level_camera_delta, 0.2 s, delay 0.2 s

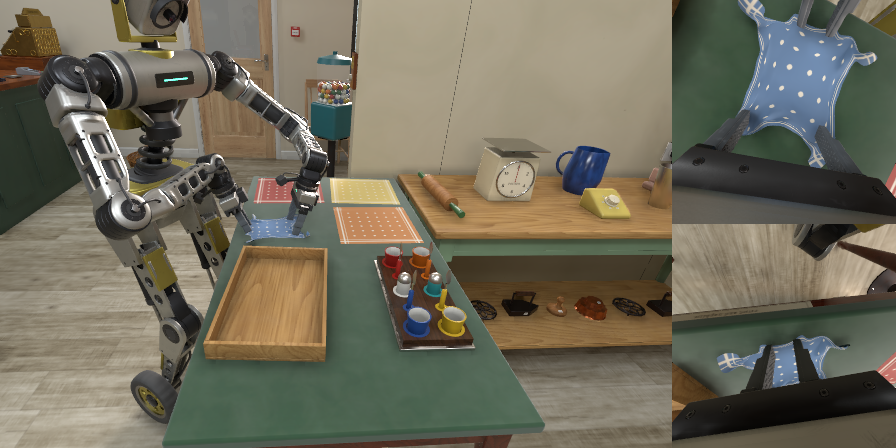R -245 527 976, 39 92 10, -23 0 97, 27. L -108 527 1001, -30 95 -8, -27 0 96, 92. Base. Camera 543, 2 46 89, 100 -4 0

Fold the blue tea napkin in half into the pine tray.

R494509497499500503500 L500507501500500500499 B500500500
